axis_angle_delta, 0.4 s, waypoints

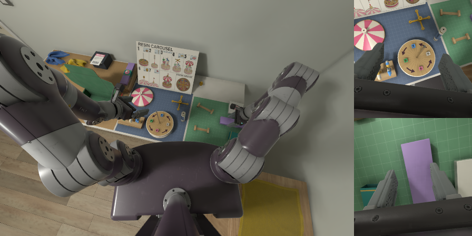R 358 -355 53, 9 31 -95, 96 -27 0, 57. L 331 173 322, 54 -42 -73, -64 -76 -3, 94. Base. Camera 3 -2 889, 42 -1 -91, -2 -100 0

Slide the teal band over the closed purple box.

right position: -9.5 -2.2 0.7; rotation: 0.52 -0.19 -0.83 9.5; gripper: 6.3
left position: -0.1 -0.1 0.0; rotation: -0.16 -0.98 0.12 0.1
base: 0.0 0.0 0.0
